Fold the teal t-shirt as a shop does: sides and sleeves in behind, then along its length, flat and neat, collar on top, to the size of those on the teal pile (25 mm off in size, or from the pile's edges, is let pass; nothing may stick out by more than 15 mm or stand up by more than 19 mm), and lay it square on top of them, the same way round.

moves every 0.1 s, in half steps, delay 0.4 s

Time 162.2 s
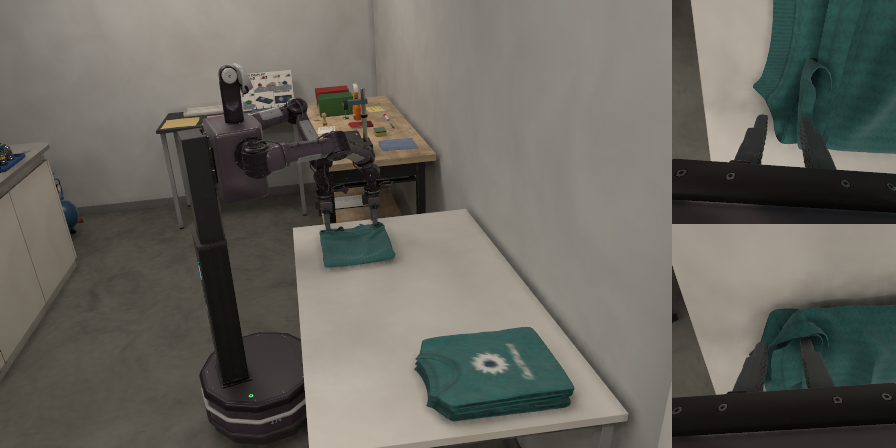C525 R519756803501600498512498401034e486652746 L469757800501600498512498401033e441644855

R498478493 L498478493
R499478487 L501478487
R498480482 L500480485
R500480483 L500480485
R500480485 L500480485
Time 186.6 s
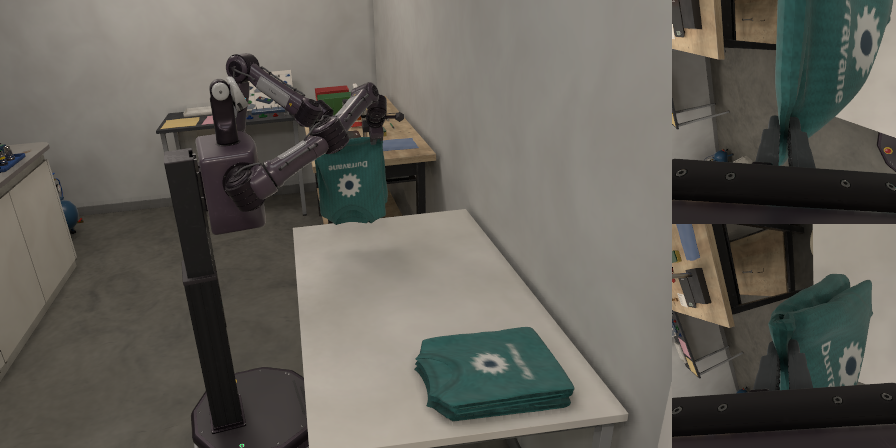C525 R521659776492576565508565425008e485620666 L473659769493576565508565425008e411579747

hold
hold
hold
hold
R496498494 L496498494
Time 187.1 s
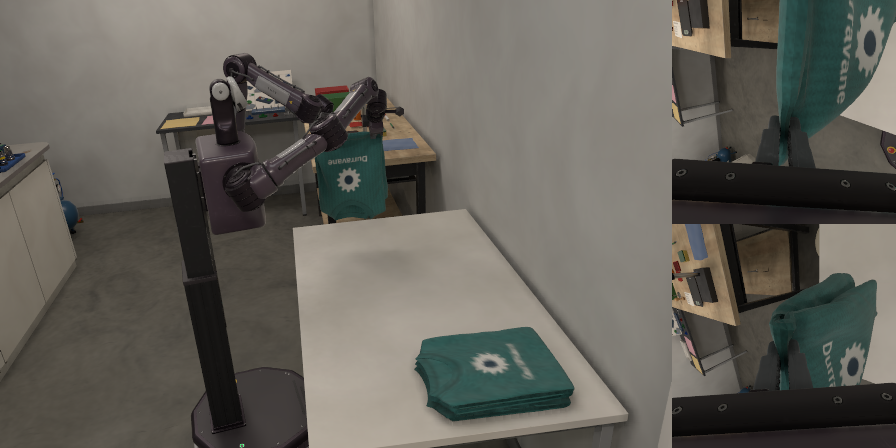C525 R521655776492574566508567426008e484618666 L473655769492575566509567426008e409578744

hold
hold
hold
hold
hold
hold
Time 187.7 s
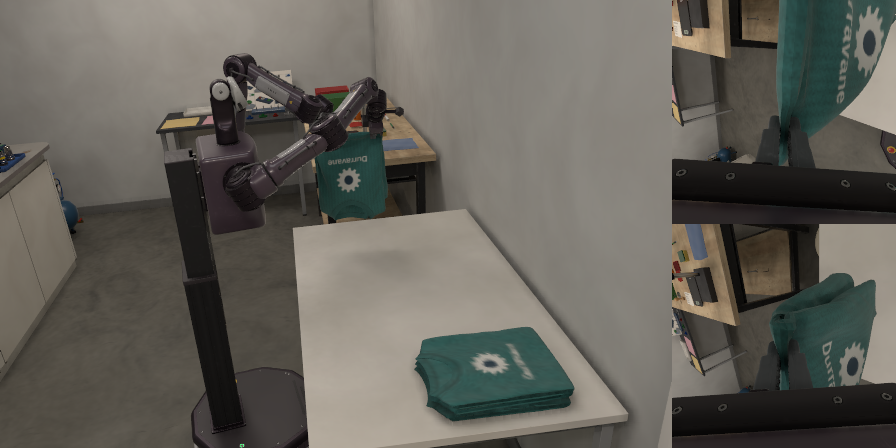C525 R521655776492574566508567426008e485618666 L473655769492575566509567426008e409578744

hold
hold
hold
hold
hold
R497498490500502500500 L497498497503504499500
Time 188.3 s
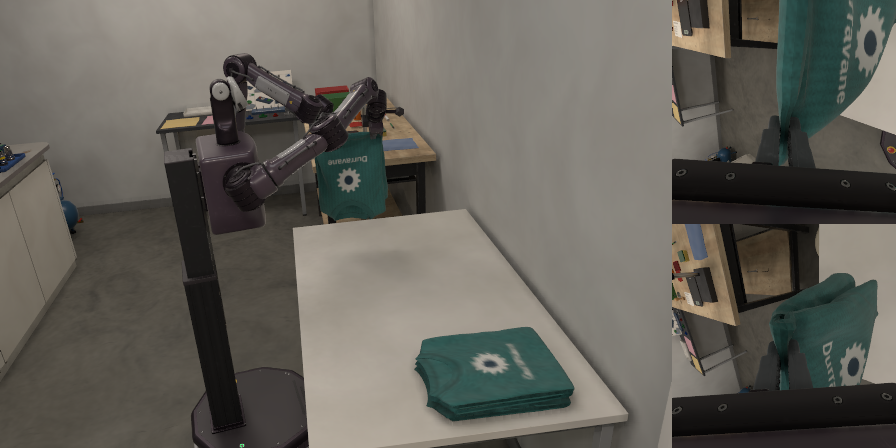C525 R521655776492574566508567426008e485618666 L473655769492575566509567426008e409578744

R497498480502506501500 L496498494503508499500
R497498471503510499500 L496498490500510500500
R499498465501512498500 L497498486500510500500e502498512
R498498461500512500500 L499498487502512501500e504500517
R498498462502512501500 L498498488502512501500e502500516
R499500465502514501500 L498498488500514500500e500500515
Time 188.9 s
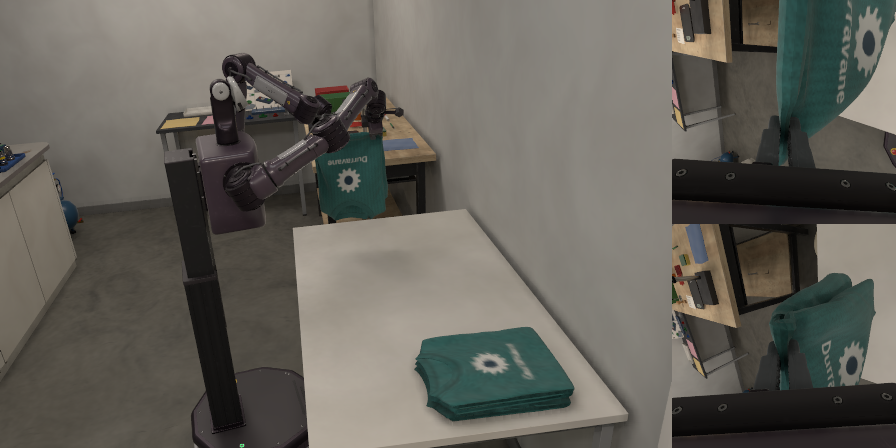C525 R521655773494574567506567426008e486619663 L473655769495574567506567426008e408578744

R499498465500514500500 L496498488500514500500e499500514
R497498464500512500500 L496500488502512501500e502500512
R495498464500512500500 L497498486500512500500e503500510
R495498464500514500500 L500498485500512500500e502500512
R497500464500514500500 L500500485503514499500e503502510
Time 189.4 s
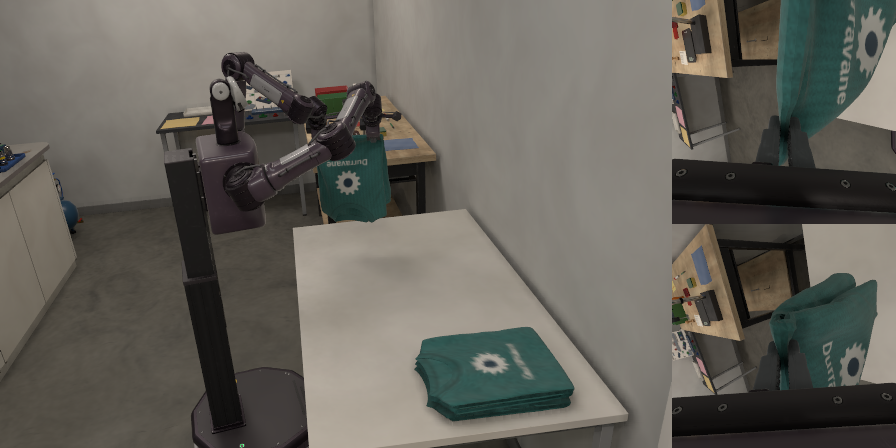C525 R521655763503574568497568426008e490620650 L473655765503574567497567426008e407577748

R497498464502512501500e499500465 L499500487502514501500e501502509
R497498464502512501500 L501498487500514500500e501500509
R495498464500512500500 L499498487500514500500e501500509
R495498464500514500500 L499498487500512500500e501500509
R495498464500514500500 L501498486500512500500e502502507
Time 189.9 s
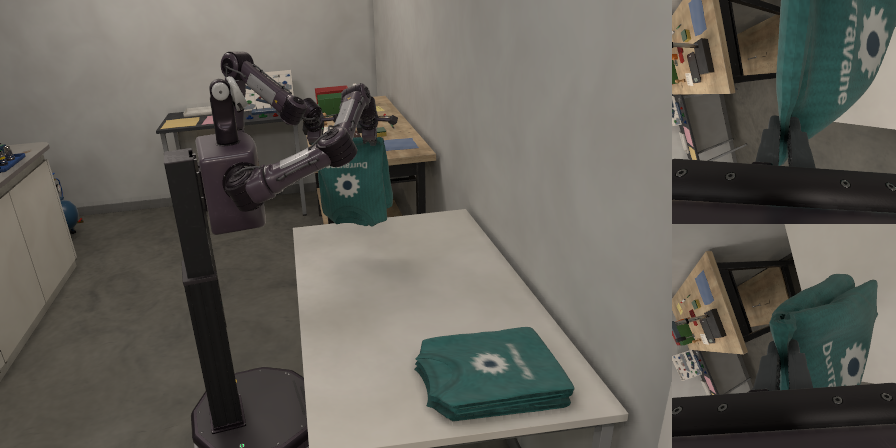C525 R521655754511574567488568427008e491621639 L473655762511573567488568428008e406577752

R494498465500512500500 L501500486500514500500e502502507
R494498465501512498500 L501500486502514501500e502500507
R494498465500514500500 L501498487503514499500e502500507
R495498464500514500500 L501498486501514498500
R492498465500514500500 L501498486500512500500
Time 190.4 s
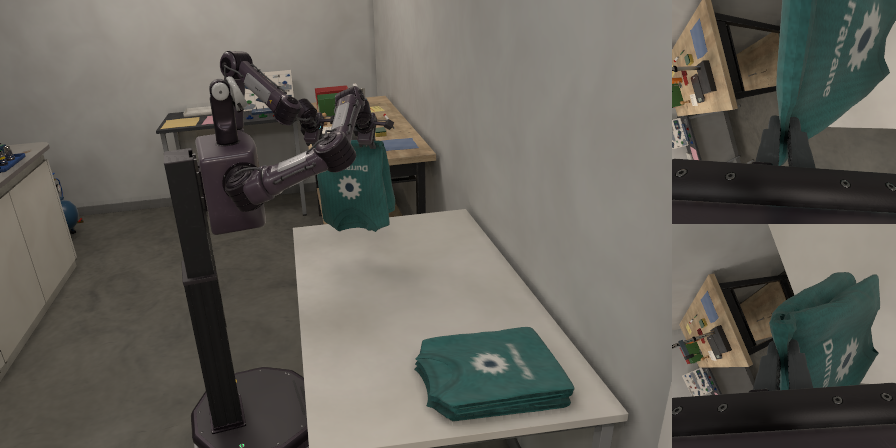C525 R520655744519573565479568430008e490622629 L474655758519573565479568430008e405577754

R492498465500514500500 L501498486500512500500
R494498465500514500500 L501500486500514500500
R494498465500514500500 L501500486500514500500
R491500468500512500500 L501498486500512500500
R493498480 L499498491500508500500
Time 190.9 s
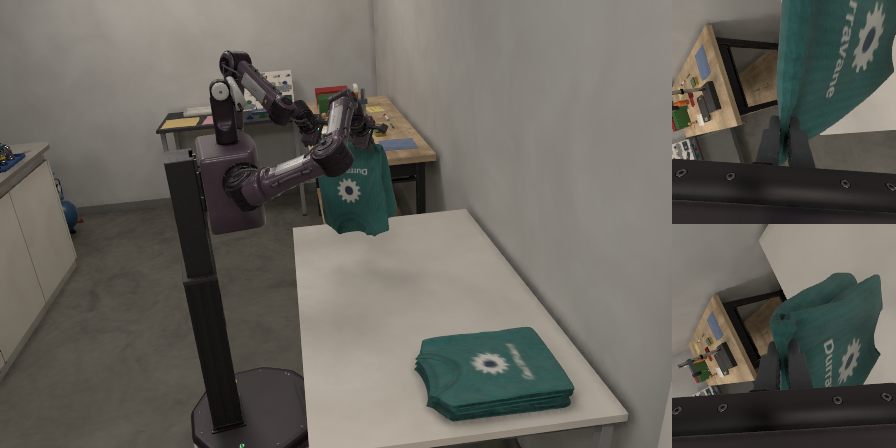C525 R519655734528573562470568433007e488622621 L476654754528573563470569434007e404577756

R496498494500502500500
hold
hold
hold
hold
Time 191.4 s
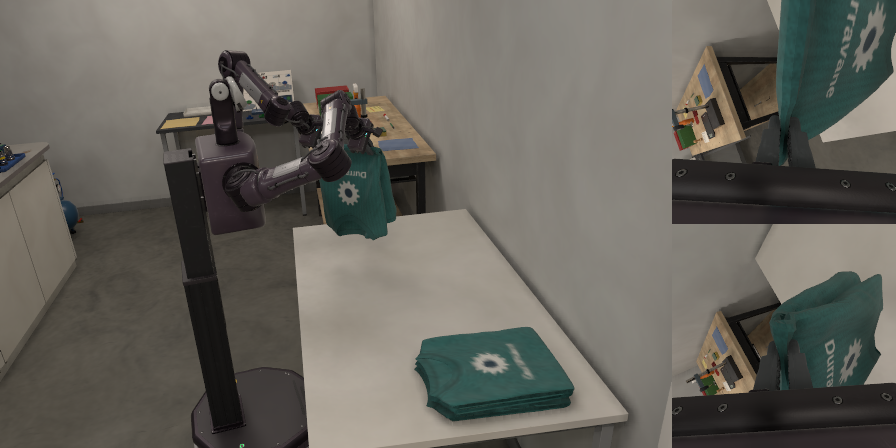C525 R518654726534573560464569437007e486623615 L477655750534573560464569437007e403577757

L497498503e509502506
R497496503
L497500503
hold
hold
